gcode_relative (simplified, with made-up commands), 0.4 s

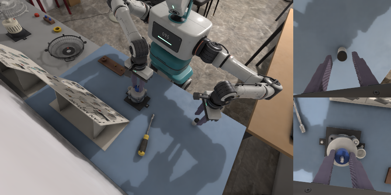R 436 85 1075, 0 0 -100, 12 -99 0, 32. L 312 415 1025, 0 0 -100, -72 -69 0, 47. Base. Camera 757 398 1715, -41 -32 -85, -70 71 8

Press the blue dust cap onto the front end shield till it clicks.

T1 G91 G1 X0.5 Y0.1 Z-16.6 A0.0 B0.0 C0.0 S0.0
